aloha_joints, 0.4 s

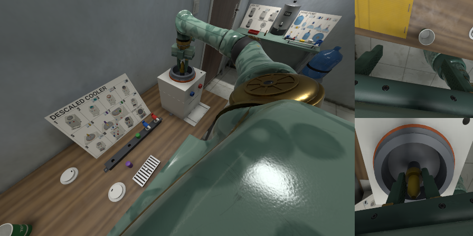R joints 65 72 -53 73 119 -118 112, 446 -573 296, 0 0 -100, -97 -26 0, 29. L joints 40 100 -33 130 131 -104 67, 301 415 347, 1 0 -100, 0 -100 0, 110. Torso joints 402. Base. Camera 90 -59 670, 36 -47 -80, -79 -61 0
[0.691, 1.747, -0.578, 2.266, 2.279, -1.821, 1.164, 1.00, 1.142, 1.257, -0.934, 1.274, 2.069, -2.052, 1.958, 0.27, 0.402, 0.000, 0.000, 0.000]

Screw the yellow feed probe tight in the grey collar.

[0.690, 1.745, -0.576, 2.265, 2.279, -1.823, 1.165, 1.00, 1.154, 1.253, -0.945, 1.263, 2.070, -2.053, 2.066, 0.20, 0.402, 0.000, 0.000, 0.000]
